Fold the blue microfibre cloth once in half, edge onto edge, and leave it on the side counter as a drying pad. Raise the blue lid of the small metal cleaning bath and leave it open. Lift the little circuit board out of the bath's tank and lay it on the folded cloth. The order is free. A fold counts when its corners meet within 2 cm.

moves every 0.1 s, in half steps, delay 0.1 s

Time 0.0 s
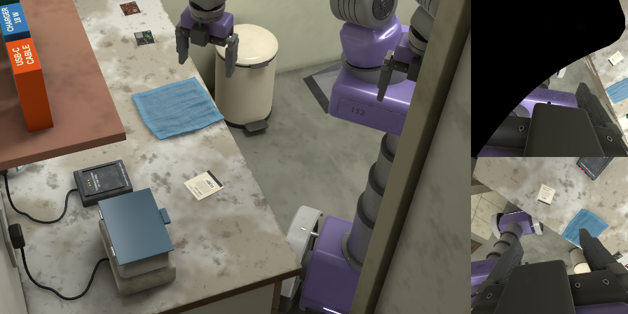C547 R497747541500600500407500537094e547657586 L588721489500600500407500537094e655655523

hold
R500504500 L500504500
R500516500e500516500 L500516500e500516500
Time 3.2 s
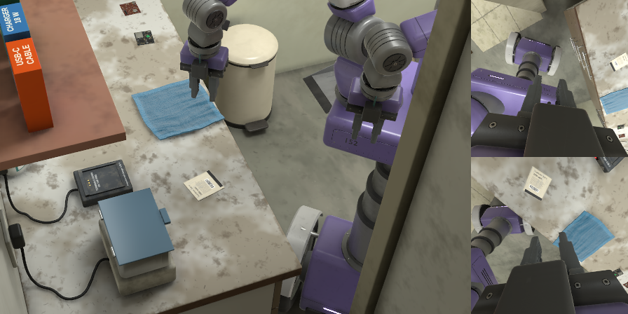C547 R495780555500600501403500523024e548682589 L574760507499600507403498523021e646683517

R491534564502482500500 L440556574508482500500
R492536562502482500500 L440556574508482500500
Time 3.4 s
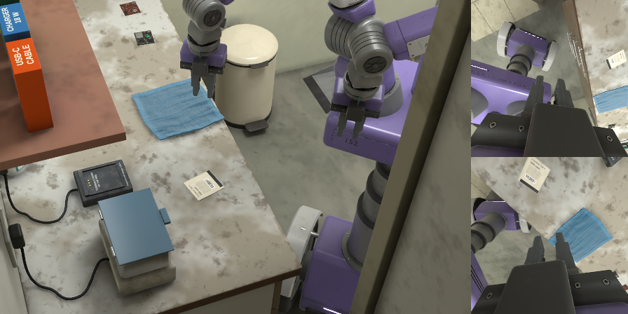C547 R494784562500600500401500516023e548682590 L568766515498599511401497516021e640685517

R494536562502482500500 L440556576510484502500
R494534562500482500500 L440556576510484502500
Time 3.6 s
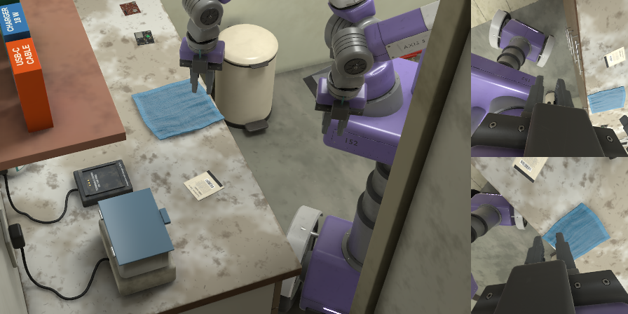C547 R493787569500600501400500510023e548682591 L561772523498599513400497509021e632687518

R494534562500482500500 L440556574510482502500
R492534562502482500500 L438556573510482502500
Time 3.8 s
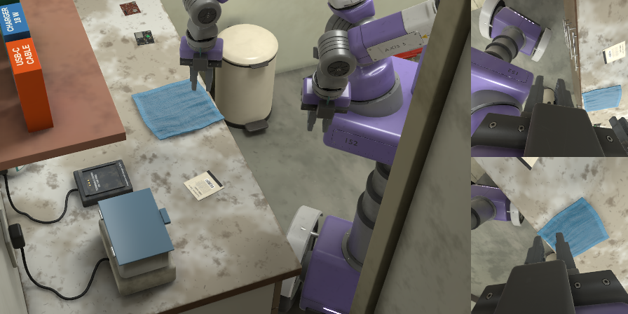C547 R493791575500600501400500503023e546683591 L555778531497599517400496503021e625690520

R492534562502482500500 L438556573510482502500
R494534562502484500500 L440556576510482502500
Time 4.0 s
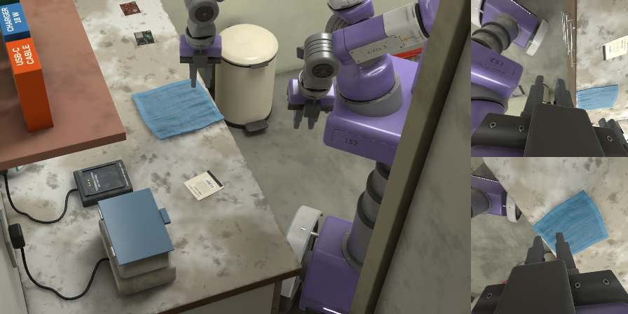C547 R492795582500600502400500496023e545684591 L548784539495598520400496496021e618693522

R494536562500482500500 L440556576508482502500
R492536562500482500500 L440556574508482502500
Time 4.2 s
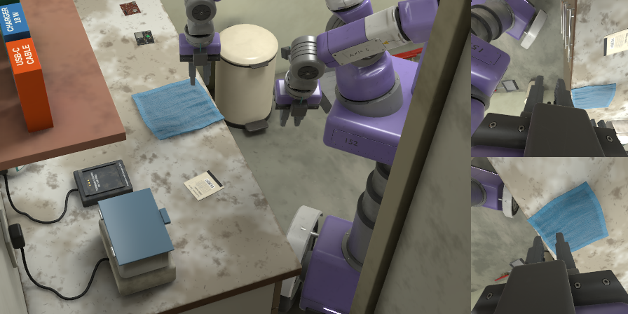C547 R491799589500600502400500490023e542685590 L542790548494597523401496489021e611698525

R491534564502482500500 L438556575510482502500
R493534564502482500500 L438554575510482502500
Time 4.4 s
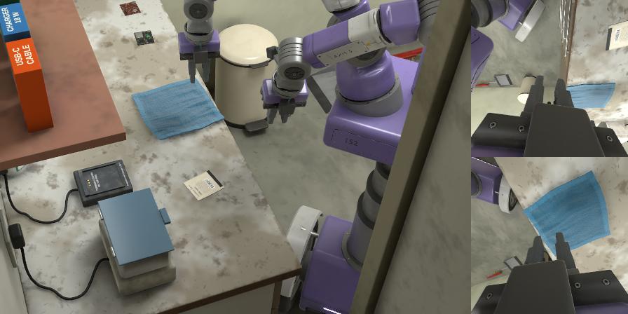C547 R490803595500600502401500483023e539687590 L535797556492596525402496483021e604703529

R494534562502482500500 L438550575510482502500
R491534564500482500500 L438546575510482502500e451562539
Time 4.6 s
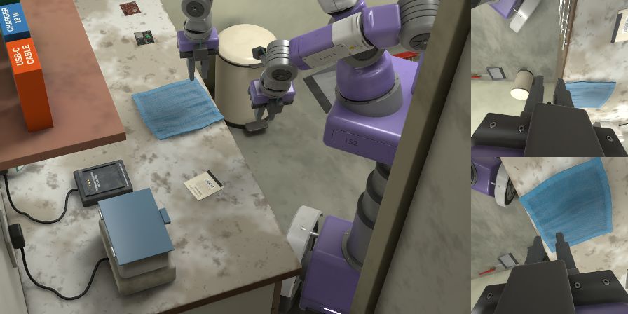C547 R490806602500600502403500477023e535689591 L528803564490595528403497476021e597709533

R494534562500482500500 L438542575508484502500e455564540
R494532562502482502500 L438540573508484502500e460566547
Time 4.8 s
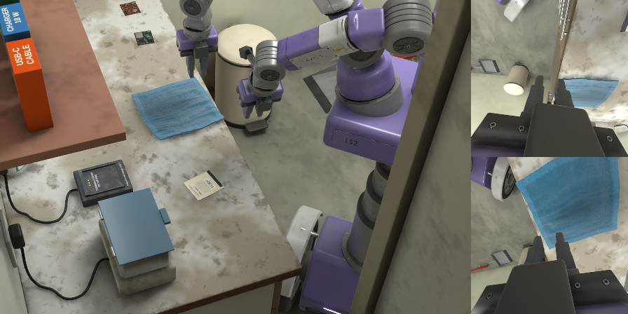C547 R489810609499600502404500470023e532692592 L522808572488594531405498469021e592715538

R494530560502482502500 L441534572510484502500
R493530556500484500500 L443530568508484502500
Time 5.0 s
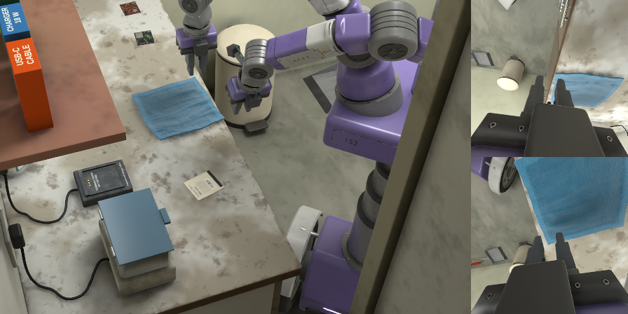C547 R488814616499600503407500464023e529695594 L515812580486593533407498463021e587723543

R493524545500488500500 L452522556506488501500
R495516534502492500500 L467516540506492501500
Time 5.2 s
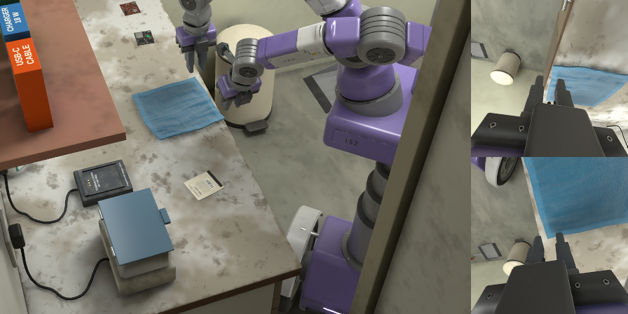C547 R487817622498600503409500459023e526698597 L509816588483592535409500458021e584730549

R498508518502494500500 L482508519
L495502505502498502500
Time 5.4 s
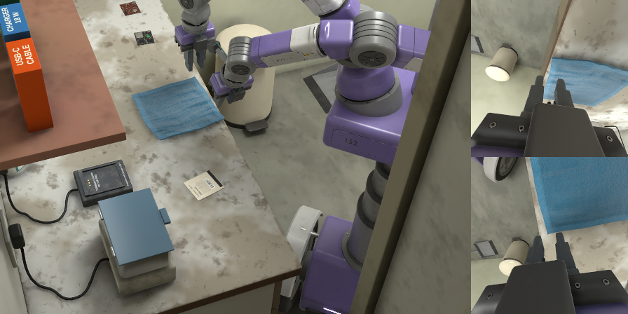C547 R486819626498600503410500456023e524700599 L505818592482592536411500455021e583736552

R500500500500500500500
hold
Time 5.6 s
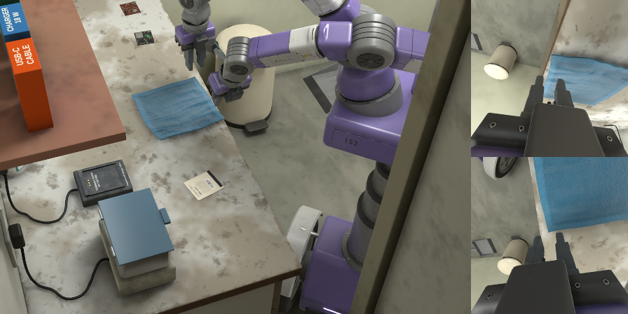C547 R487819627498600503411500454023e524700600 L504818593481591536411500454021e582737553

hold
hold
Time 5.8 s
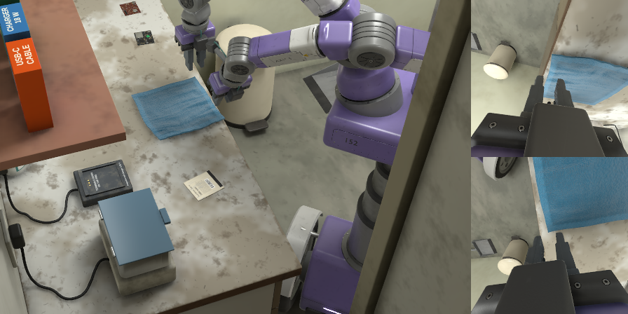C547 R486819627498600503411500455023e524700600 L505818593481591536411500454021e582736553

Le498504491
Le497508483
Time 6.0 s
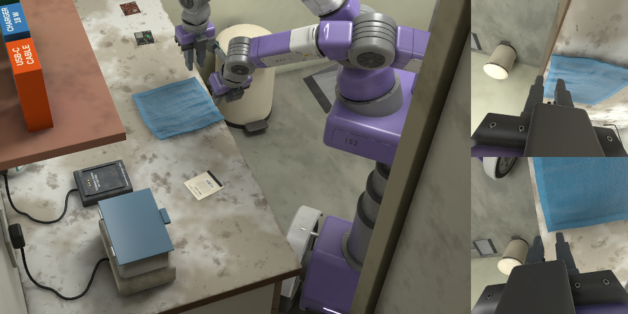C547 R486819627498600503411500455023e524700600 L505818593481591536411500454021e582736553

R502512500 L498512500500498500500
R502532502500496500500 L498532500500494500500
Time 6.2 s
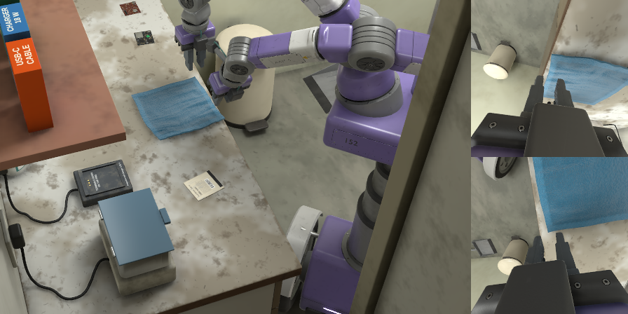C547 R486819627498600503411500455023e524700600 L504818593481591536411500454021e582737551

R499546504 L498546500500492500500
R497548504500496500500 L498548500500492500500
